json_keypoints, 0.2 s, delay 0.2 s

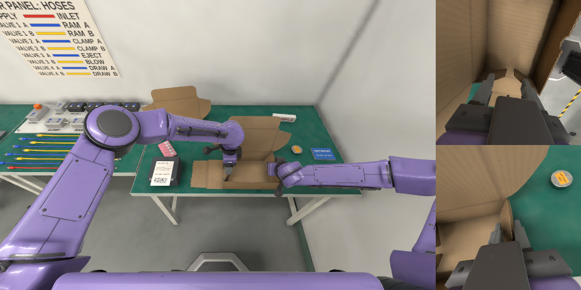R 520 -244 47, 64 0 -77, -1 -100 -1, 27. L 504 -45 77, 4 0 -100, -100 1 -4, 59. Base. Head 0 52. Camera 123 -1 700, 62 0 -79, 0 -100 0
{"right": {"points": [443.2, -244.7, 139.2, 520.7, -220.9, 47.6, 520.2, -267.7, 47.0]}, "left": {"points": [499.4, -45.2, 197.3, 464.2, -44.9, 75.9, 543.6, -45.8, 78.9]}, "base": [0.0, 0.0, 0.000], "head": [-0.001, 0.906]}

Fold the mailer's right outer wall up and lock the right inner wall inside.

{"right": {"points": [444.0, -253.9, 132.1, 521.6, -236.0, 40.5, 521.3, -272.3, 40.4]}, "left": {"points": [499.4, -44.7, 191.1, 463.6, -44.1, 69.8, 543.5, -45.2, 72.5]}, "base": [0.0, 0.0, 0.001], "head": [-0.002, 0.904]}
